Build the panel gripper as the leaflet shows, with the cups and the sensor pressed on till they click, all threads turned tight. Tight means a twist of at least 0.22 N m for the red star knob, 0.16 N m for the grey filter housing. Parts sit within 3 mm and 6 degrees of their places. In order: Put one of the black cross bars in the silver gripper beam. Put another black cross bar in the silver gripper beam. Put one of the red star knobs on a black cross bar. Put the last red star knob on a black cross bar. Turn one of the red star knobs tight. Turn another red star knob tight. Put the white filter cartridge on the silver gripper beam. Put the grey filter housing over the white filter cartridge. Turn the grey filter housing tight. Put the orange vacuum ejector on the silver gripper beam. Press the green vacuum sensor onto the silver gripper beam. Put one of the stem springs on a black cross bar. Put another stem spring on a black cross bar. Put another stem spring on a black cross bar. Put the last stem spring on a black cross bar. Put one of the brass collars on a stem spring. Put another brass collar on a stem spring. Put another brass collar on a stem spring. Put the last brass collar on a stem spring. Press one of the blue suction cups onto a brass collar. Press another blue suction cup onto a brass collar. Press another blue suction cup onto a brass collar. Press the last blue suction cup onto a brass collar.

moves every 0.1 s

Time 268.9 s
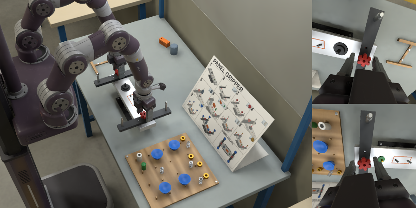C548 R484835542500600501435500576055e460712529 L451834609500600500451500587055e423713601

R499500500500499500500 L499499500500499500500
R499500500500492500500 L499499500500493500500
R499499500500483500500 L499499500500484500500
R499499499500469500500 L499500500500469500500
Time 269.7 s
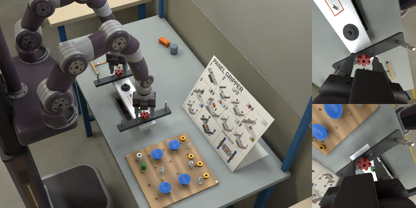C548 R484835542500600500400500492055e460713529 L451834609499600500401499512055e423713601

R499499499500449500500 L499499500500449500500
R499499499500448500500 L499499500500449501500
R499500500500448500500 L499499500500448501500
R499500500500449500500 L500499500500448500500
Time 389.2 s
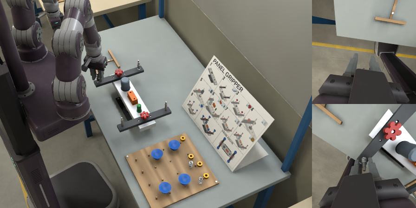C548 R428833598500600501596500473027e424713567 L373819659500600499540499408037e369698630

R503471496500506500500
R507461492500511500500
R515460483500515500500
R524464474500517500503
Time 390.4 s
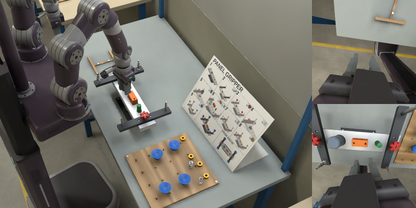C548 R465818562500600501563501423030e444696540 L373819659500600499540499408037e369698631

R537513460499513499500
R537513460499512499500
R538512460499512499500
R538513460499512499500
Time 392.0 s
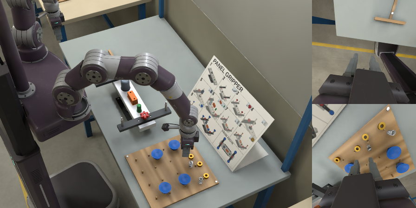C548 R529841497500600500496500400030e487726502 L373819658500600499540499408037e369698631

R521513477499508499500
R511511487500505499500
R503506495
hold
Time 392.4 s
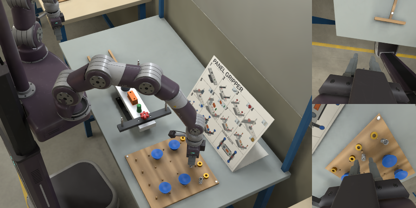C548 R533845492500600500490501400030e490733498 L373819658500600499540499408037e369698631

hold
hold
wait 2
R499499501
hold
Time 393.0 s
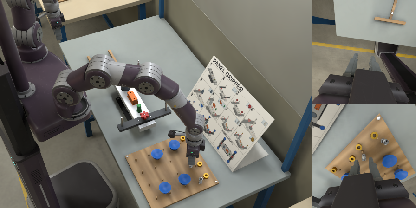C548 R533845492501600500490500400030e490733498 L373819658500600499540499408037e369698631

hold
hold
R499504500
R499509500
R499513500
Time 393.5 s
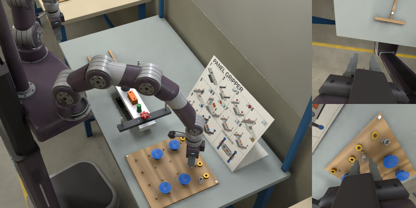C548 R533847492501600500490500400030e490735499 L373819658500600499540499408037e369698631

R499516500
R499515500
R499510499
R499504499
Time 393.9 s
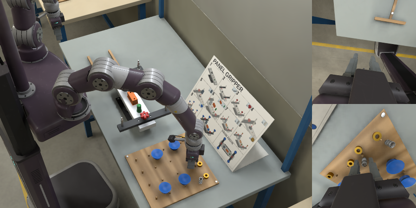C548 R533853492500600500490500400030e491740498 L373819658500600499540499408037e369698631

hold
R499499500
R499499500500500500470
hold
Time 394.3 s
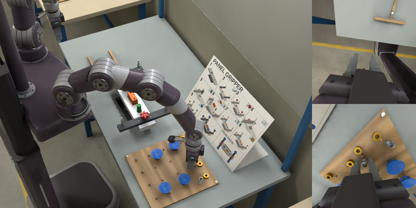C548 R533854492501600500490500400015e491740498 L373819658500600499540499408037e369698631

hold
hold
R499498500
R499493500
R498487501
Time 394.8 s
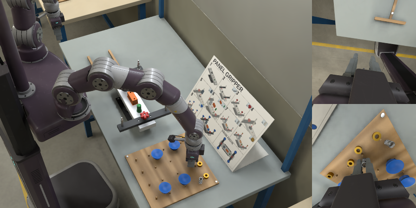C548 R533853492501600500490500400015e491740498 L373819658500600499540499408037e369698631

R496479508500496500500
R492474517500492500500
R487473528500489500500
R483474538500487500500
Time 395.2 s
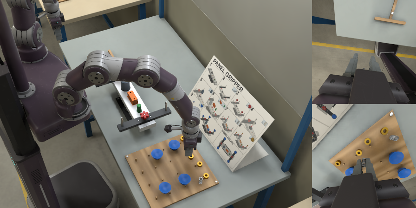C548 R530842501502600500503500400015e488729503 L373819658500600499540500408037e369698630

R481476542500485501500
R480477543500485501500
R481477543501486501500
R481477543501486501500
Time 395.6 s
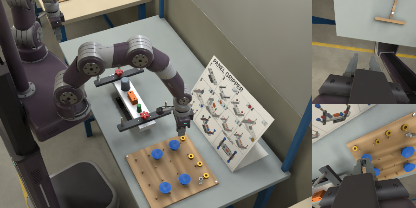C548 R522832520501600500524499403015e482718515 L373819659500600499540499408037e369698631

R481477543501485501500
R481477543501485501500
R481476543501486501500
R481477543501486500500
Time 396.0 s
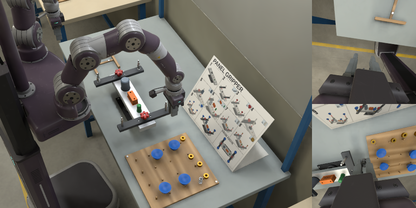C548 R514822539501600500544499410015e474709525 L373819659500600499540499408037e369698630

R482480540501486500500
R484484536500487501500
R489492526500491501500
R494500515501494501500
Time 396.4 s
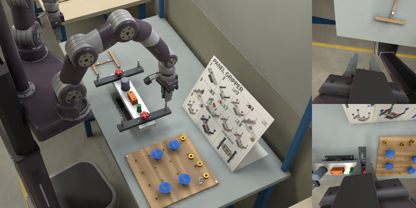C548 R508817553501600500558499419015e468705533 L373819659500600499540499408037e369698630

R497502506
hold
hold
hold
hold
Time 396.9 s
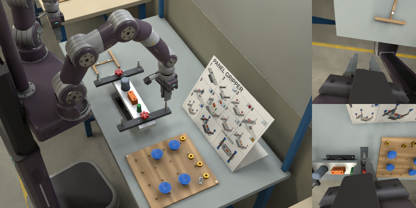C548 R508818554500600501560500420015e468706534 L373819659500600499540499408037e369698630

hold
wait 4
R500501499
R500503499
R500504499
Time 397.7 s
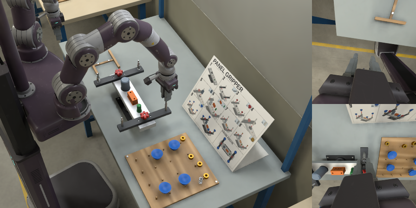C548 R508818554500600501560500420015e468706534 L373819659500600499540499408037e369698631

R500505499
R499505499
R499504499
R499504499
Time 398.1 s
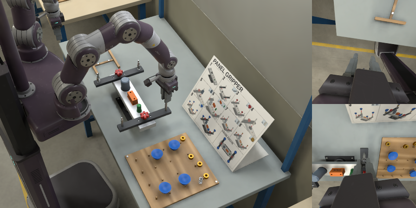C548 R508820554500600501560500420015e469708534 L373819659500600499540499408037e369698631

R500504499
R500504499
R500505499
R499505499
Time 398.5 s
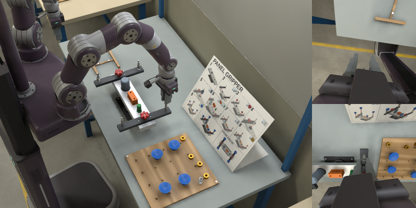C548 R508823554500600501560500420015e470709535 L373819659500600499540499408037e369698631

R499504499
hold
hold
R500499499
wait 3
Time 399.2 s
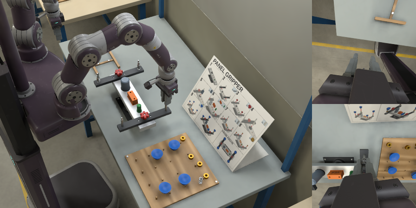C548 R508824554500600501560500420015e471710535 L373819659500600499540499408037e369698631

R499504499
R499510499
R500516499
R500519499500500499500
